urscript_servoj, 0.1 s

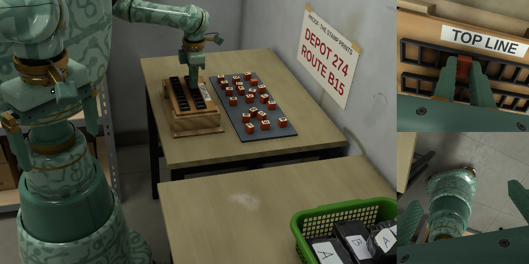R joints 102 46 -99 115 -118 103 -144, 411 -192 355, 0 0 -100, 0 -100 0, 110. L joints -39 14 35 123 67 -110 70, 123 445 85, 0 0 -100, 81 -59 0, 17. Torso joints 430. Base. Camera 906 -446 760, -52 61 -59, 75 66 2
servoj([1.7835, 0.8093, -1.7240, 2.0048, -2.0526, 1.7974, -2.5186]) # right
rq_move(0) # right
servoj([-0.6834, 0.2432, 0.6080, 2.1424, 1.1754, -1.9182, 1.2174]) # left
rq_move(216) # left
set_torso([0.430])
set_base([0.000, 0.000, 0.0000])

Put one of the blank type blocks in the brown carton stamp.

servoj([-0.6891, 0.2377, 0.6133, 2.1431, 1.1724, -1.9024, 1.2024]) # left
rq_move(176) # left
